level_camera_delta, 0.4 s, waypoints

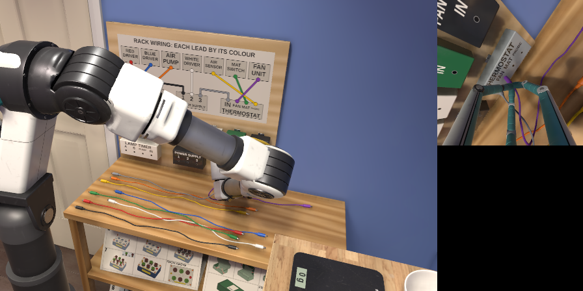R 93 791 1149, 18 62 77, -14 79 -60, 1, tips 0 3 197, 4 8 201, -4 7 201. Base. Camera 1629, 2 50 87, 100 -4 0

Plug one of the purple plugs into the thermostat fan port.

R502496503502500499503t500489500i499494494m502494494 B500500500
